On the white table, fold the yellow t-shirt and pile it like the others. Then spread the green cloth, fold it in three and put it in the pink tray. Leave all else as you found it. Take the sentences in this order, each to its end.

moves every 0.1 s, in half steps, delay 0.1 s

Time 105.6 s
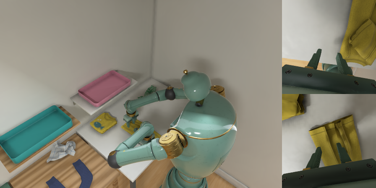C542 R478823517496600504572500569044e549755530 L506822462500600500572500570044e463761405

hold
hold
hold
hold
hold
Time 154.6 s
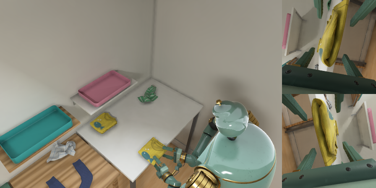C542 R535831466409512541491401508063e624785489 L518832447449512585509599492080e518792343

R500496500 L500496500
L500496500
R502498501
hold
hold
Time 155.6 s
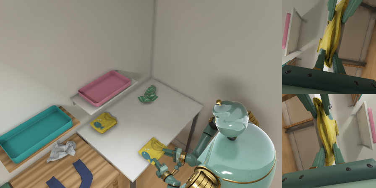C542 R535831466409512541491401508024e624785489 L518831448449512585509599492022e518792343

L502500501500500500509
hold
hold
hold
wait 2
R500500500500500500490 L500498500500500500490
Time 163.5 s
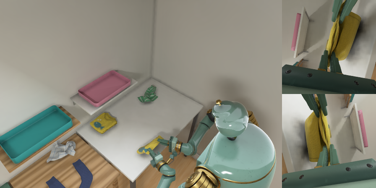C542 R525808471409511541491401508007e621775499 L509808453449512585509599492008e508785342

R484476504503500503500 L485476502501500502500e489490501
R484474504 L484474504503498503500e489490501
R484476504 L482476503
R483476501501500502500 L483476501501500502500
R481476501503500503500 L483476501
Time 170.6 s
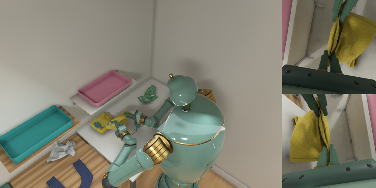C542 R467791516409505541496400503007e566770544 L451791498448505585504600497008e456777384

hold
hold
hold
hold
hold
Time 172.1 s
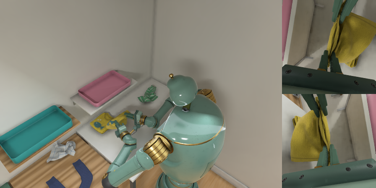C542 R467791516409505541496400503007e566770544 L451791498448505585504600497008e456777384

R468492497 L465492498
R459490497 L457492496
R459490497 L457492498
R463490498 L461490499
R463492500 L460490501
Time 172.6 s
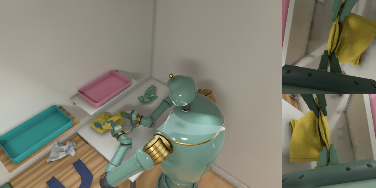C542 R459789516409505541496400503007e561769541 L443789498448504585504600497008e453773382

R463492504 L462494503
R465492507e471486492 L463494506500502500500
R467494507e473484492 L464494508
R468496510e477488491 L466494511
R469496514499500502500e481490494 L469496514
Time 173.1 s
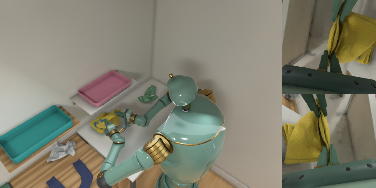C542 R449788517409505541496400503007e553767539 L432788499448504586504600497008e450769382

R472496517e482488497 L472498517
R473496521 L471498521
R472498525 L470498525
R471500529 L469498529
R468498532 L466498532e491490533
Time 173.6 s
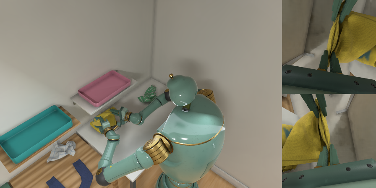C542 R442787522409504541497400503007e549763537 L425787504448504586504600497008e449768387

R463498533 L463500533
R463498533 L461500533
R463498533 L463500533498500499500
R463498533 L463498533
R463498533e473482484 L464500531
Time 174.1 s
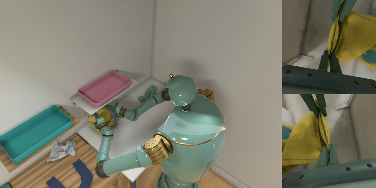C542 R431787532409504541497400503007e543760535 L413787514449504586504600497008e447767397

R466498532e472482482 L466498530
R469500529e474488480 L469500527
R471498527 L470498525
R475500522 L475500522
R480498517 L480498517
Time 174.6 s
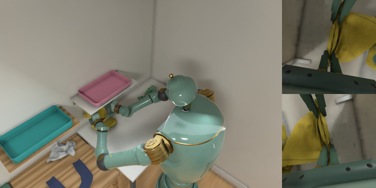C542 R421787540409504541497400503007e536756530 L404787522449505586504600497008e448766407

R488498511 L487498511
R494500507 L492500506
R497510503 L498510501498500499500
R500518500499500498500 L502520501
R503528497497502497500 L502528499497500497500
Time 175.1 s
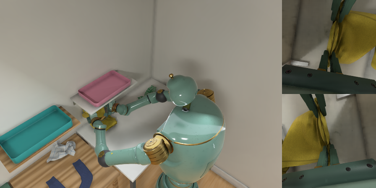C542 R418787543409505541496400503007e533756526 L401787525449505586504600497008e449766411

R505534497497502497500 L503532497
R506534493497500495500 L506534493497500495500
R509530490495500494500 L511532491493500494500
R516528488493500494500 L516528488493500494500e495496490
R521528485494500492500 L520528483493500494500
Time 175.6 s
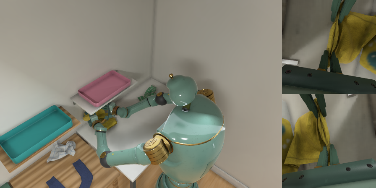C542 R419797542410510541492401507007e533759522 L402797524449510585508599493008e450769411

R524530480494500492500 L523528478493498494500
R525528478495500494500 L525526478495500494500
R517516486497500497500e508502509 L515516485497500495500
R506504495 L506506495
L500500500500500500500
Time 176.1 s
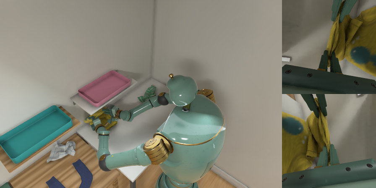C542 R424804538410517541487402512007e537762526 L407804519449517585513598488008e450769407

hold
hold
hold
R500496500 L502496501
R499488502503498503500 L499486502503498503500
R497478503505496506500 L495474503505498506500
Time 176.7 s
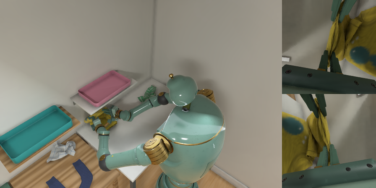C542 R424804538410517541487402512007e537761526 L407804520449517585513598488008e450769407

R496472505505496506500 L496470505505498506500
R494470507506498508500 L496470505506496508500
R494472507506498508500 L497472503506496508500
R494472505507496506500 L497472503507496506500
R496470507507496506500 L497472503507498506500
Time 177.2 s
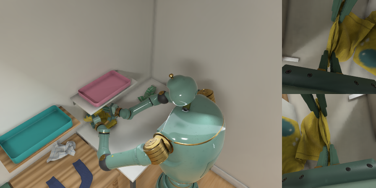C542 R422797539408510539492401507007e537760527 L406797521446510584508599493008e450770407

R495472509506496508500 L499474504507498506500
R493472509504496507500 L499472502504496507500
R493470509505496506500 L499472502505494506500
R493466509505498506500 L499472502505494506500
R494466507505498506500 L501474502505496506500e497494503
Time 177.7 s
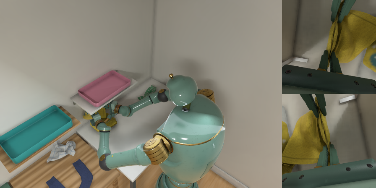C542 R421790541407503536498400502007e537757529 L405790522443503582502600498008e450770408

R493468509503496505500 L501474502505496506500
R491470508503496505500 L501476502505496506500
R491476510505496506500 L501482502505496506500
R491484510505496506500 L501488502505494506500
R489492509505496506500 L501492504503492505500
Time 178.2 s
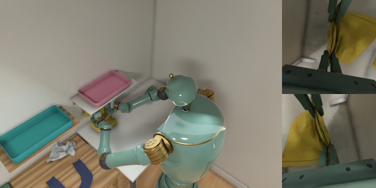C542 R418782544406497533502400498007e536754531 L405784523440497580497600502008e450769409

R489496509503494505500 L499496504503490505500
R488498511503494505500 L496498505503490505500
R488498511501494504500 L498500506503490503500
R494500507
L502498501500498500500
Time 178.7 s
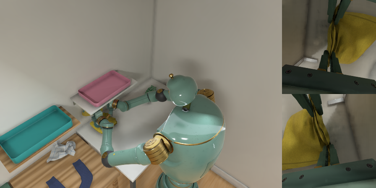C542 R415781547404492527507400496007e533754526 L404783524434492574493600505008e453772414

R500498500
L501498498
hold
hold
hold
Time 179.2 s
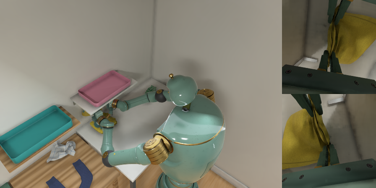C542 R414781547404492527507400496007e532755525 L404783524433492574493600504008e453772414

hold
hold
hold
hold
hold
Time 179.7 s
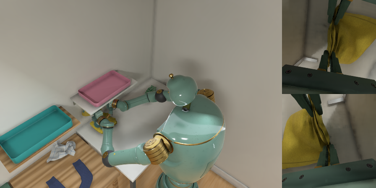C542 R414781547404492527507400496007e532755525 L404783524433492574493600504008e453772414

hold
hold
hold
hold
hold
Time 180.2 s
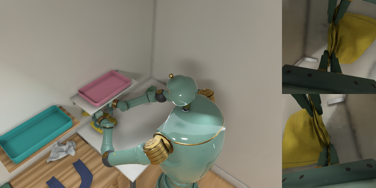C542 R414781547404492527507400496007e532755525 L404783524433492574493600504008e453772414

hold
hold
hold
hold
R500508500501500498500 L500508500
R501520498 L500520500
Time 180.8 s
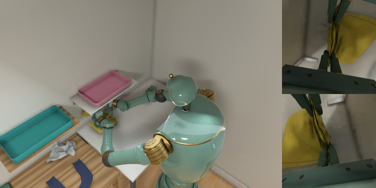C542 R414781547404492527507400496007e532755525 L404783524433492574493600504008e453772414

R501524498499502498500 L501524498498500499500
R500522500499502498500 L501522498
R501522498499500498500 L501520498
R501522498499500498500 L501520498
R500518500499502498500 L499518498498500499500
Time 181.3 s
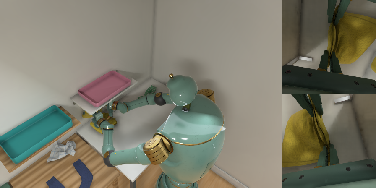C542 R414787547404495527504400497007e531757519 L404789524433493574494600504008e455774415

R502518501499502496500 L499518496499500498500
R505518497497502495500 L501516496499502498500
R507516496497502497500 L504514495497502497500
R510516493497504497500 L506514493497504495500
R516514488497504495500 L507514490497504495500
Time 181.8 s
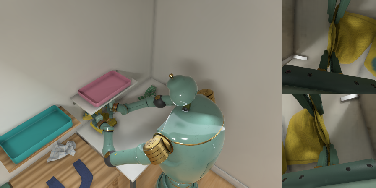C542 R415793546404499528501400499007e530759516 L404794524433496575496600502008e456774415

R517512486497502495500 L507514490497504495500
R517512486497502495500 L511514491497504495500
R516512488497502495500 L509514490497504497500
R516514488497502495500e512500518 L507512490497504497500
R514514487497502495500 L509512492497504495500
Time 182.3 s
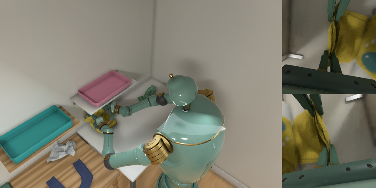C542 R419797543405504531496400502007e535761524 L406798521436501577500600499008e455775412

R514512487495502494500 L509512490497504495500e491492487
R516514488495502494500 L509512490495504494500e489492487
R516514488495502494500 L509512490495506494500
R514514487497502495500 L509514490497506495500
R514514487497502495500 L510514488497504495500
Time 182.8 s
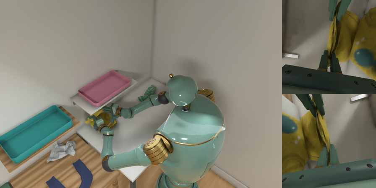C542 R423801539406510532491401506007e538761528 L408802519440507580505600496008e453774408

R517514486495502494500 L512514489495504494500
R514512487495502494500 L511512491497504495500
R509506492 L506506493499502498500
R503502497
hold
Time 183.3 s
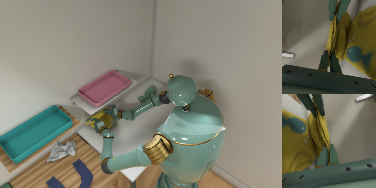C542 R426804536407515534487401509007e540763529 L411805517443511581509599493008e453774405

hold
hold
hold
R508506494498502499500 L506504495497500497500
R513512489497502497500 L511510491495502494500
R514514487495502494500 L512512489496504493500
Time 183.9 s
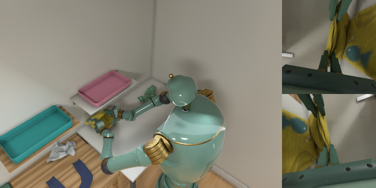C542 R426805536407516534487401509007e541763529 L411806516443512581510599492008e453774404

R512514487495504494500 L511512491496502493500
R512514487495504494500 L511512491495502494500
R512514487495502496500 L513512489495504494500
R513514489495502496500 L512512489493504494500
R514516487495502494500 L511512491493502494500
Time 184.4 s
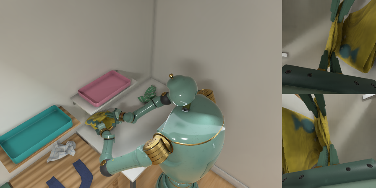C542 R430810532409522536482403515007e542765530 L414810513447520582516598487008e452773401

R514516487497502495500 L511510491496502493500
R513514489497504495500 L511510491496502493500
R512514489495502494500 L512512489495502494500
R512516489495502494500e502498501 L512512489495504494500
R513516489495502494500 L511512491495504494500
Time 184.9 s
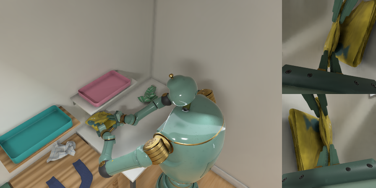C542 R433814529411528536478404519007e544767530 L417813510450527582521596482008e450772399

R512514487493502494500 L511512491495502494500
R513514489493502494500 L511512491495502494500
R513514489495502494500 L511512491493502494500
R512516489495502494500 L511512491493504494500
R509514490495502494500 L511512491495504494500
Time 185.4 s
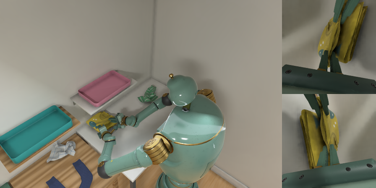C542 R437818526413534537473407524007e545768530 L420817508454534582526594476008e449770397

R506508493 L508508494
R505504497499500498500
hold
hold
hold
hold
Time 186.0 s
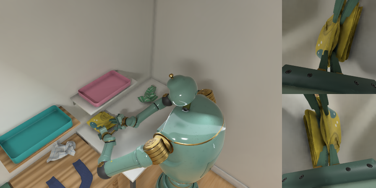C542 R438820525414537537471408526007e545768530 L421818507455536582528593475008e449770396

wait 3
R496490505501500502500 L495488503501498502500
R491478508505500506500 L491478508505498506500
R489472509507498506500 L491476510506498508500
R489472509507498506500 L490476507506498508500
R489472509508498509500 L490474507507498506500
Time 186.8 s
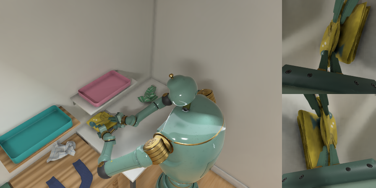C542 R436816527413533537474406523007e545768530 L420815509453532582524594478008e449770396

R491472510508498509500 L491474508507498506500
R491470510506498508500 L491472508506498508500e496496505
R491470510506500508500 L491472508506500508500
R491470508506500508500e494488505 L490472507506500508500
R491468508506498508500 L490470507507500506500
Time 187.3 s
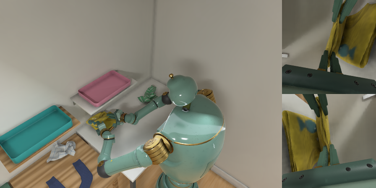C542 R433808530410524538481403516007e545766531 L417807511450523584518597484008e449770397

R491468508506498508500 L491468508507500506500
R491468508506500508500 L491470508506500508500
R491466508506500508500 L491468508508500509500
R492466506507498506500 L492470506508500509500
R494466507507498506500 L494470505506500508500
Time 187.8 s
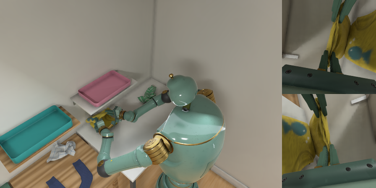C542 R430799532409515538488401511007e544763533 L414799513449514585511599490008e449769398

R494466507506500508500 L494468505507500506500
R494466507506500508500 L494468505507500506500
R494466505507500506500 L494470505505500506500
R494466505505500506500e496484507 L496468505505500506500
R496468505503500505500 L497468503505500506500
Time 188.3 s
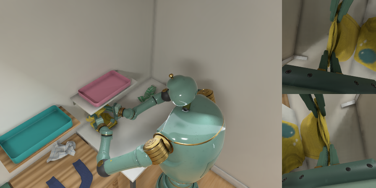C542 R429790534408508538494400505007e543761534 L412791515449507585505600495008e448769398

R497466503505500506500 L495468503505500506500
R495464503505500506500 L497468503505500506500
R495466503505500506500 L498468501505500506500e493488502
R497468503505500506500 L498470501505500506500
R499480502 L499482502
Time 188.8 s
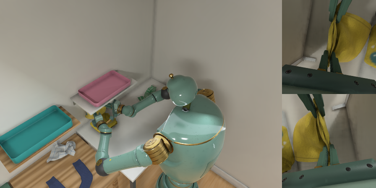C542 R427781535408502538498400501007e543757536 L411783516448501586500600499008e447767398

L502494501
R502498501
hold
hold
R500498500
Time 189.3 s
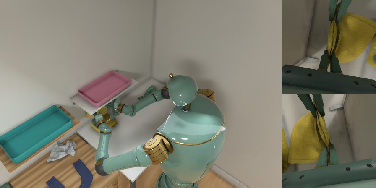C542 R427780535408501538499400500007e543757536 L411781516448500586500600500008e447766399

hold
hold
hold
hold
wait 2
R500510500 L498510501
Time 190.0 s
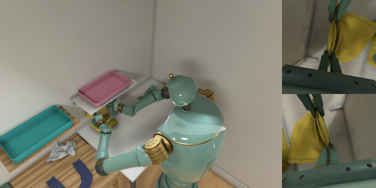C542 R427780535408501538499400500007e543757536 L411781516448500586500600500008e447766399

R499520502498500499500 L497520503499500498500
R497522503 L497522503
R494518505 L493520504499498498500
R491516508498500499500 L491516508
R490514512499498498500 L488514511
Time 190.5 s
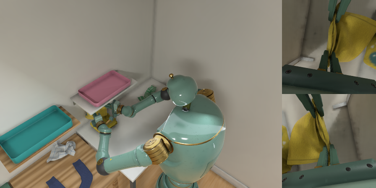C542 R426784536407501538499400501007e542759534 L410786517448502585501600499008e448768400

R488514513 L486512513499498498500
R483510514 L486510513
R485510515498498499500 L486508513498498499500
R487510515499498498500 L488510513
R488510513499498498500 L490510512498498499500
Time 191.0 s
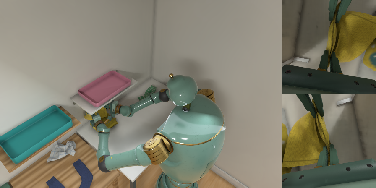C542 R422788540407503536498400502007e539759531 L406790521447503585503600498008e449769406

R488512511 L491510508499498498500
R491514508499498498500 L492510506
R491514508 L493512504498498499500
R494512507499498498500 L497512503498498499500
R497514503 L498512501499498498500
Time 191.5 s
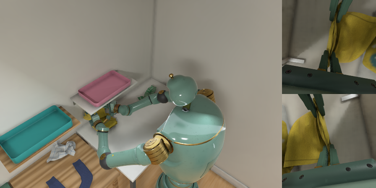C542 R419792543406505535496400503007e536759527 L403793523446505584504600497008e451770410

R500514500497500497500 L500512500
R503514497497502497500 L502512499497500497500
R506514495497502497500 L505514497497502497500
R507514496497502497500 L506514495497502497500
R508514494499502498500 L506514493497502495500
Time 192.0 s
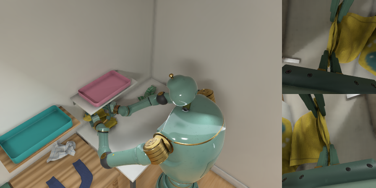C542 R419796543407509535493400506007e535760525 L403797523446508584507600495008e451770411

R509514492499502498500e501500502 L506512493497502495500
R509514490497502495500 L507514491497502497500
R511514491497502495500 L509514490497502497500
R513514489497502497500 L511512491497502497500
R514514487497502497500 L513512489497502495500
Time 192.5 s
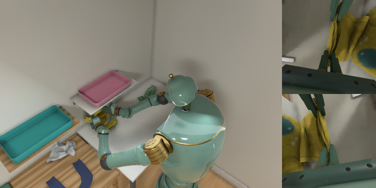C542 R421800541408513536489401508007e536761525 L405801521448513584510599492008e451771409

R515514485497502495500 L514514487495502494500e493492488
R515512485497502495500 L512512487e493492490
R511508491 L507506491498500499500e496496493
R505502497
hold
